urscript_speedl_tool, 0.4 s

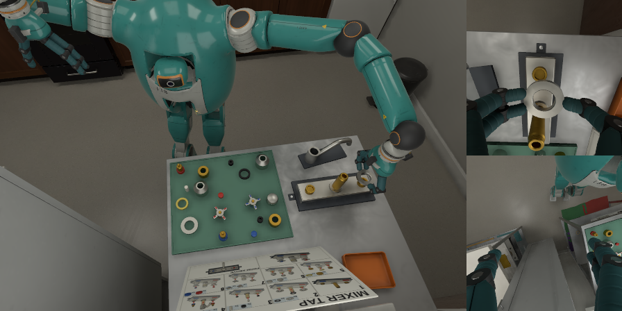R -484 488 572, 0 100 0, 99 0 -13, 126, tips 0 -75 146, 12 74 147, -12 74 147. L 409 764 361, -1 100 0, 12 0 -99, 48, tips 0 33 131, 12 -31 131, -12 -31 130. Base. Camera 877, -1 86 50, 100 1 0

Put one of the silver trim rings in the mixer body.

speedl(in_tool([0.000, 0.000, 0.000, 0.00, 0.00, 0.00]), a=5) # right
rq_move(0) # right
set_thumb([0.000, 0.000, 0.000]) # right
set_index([0.000, 0.000, 0.000]) # right
set_middle([0.000, 0.000, 0.000]) # right
speedl(in_tool([0.039, 0.005, 0.074, -0.01, 0.01, -0.02]), a=5) # left
rq_move(189) # left
set_thumb([0.000, 0.000, 0.000]) # left
set_index([0.000, 0.000, 0.000]) # left
set_middle([0.000, 0.000, 0.000]) # left
set_base([0.000, 0.000, 0.000])
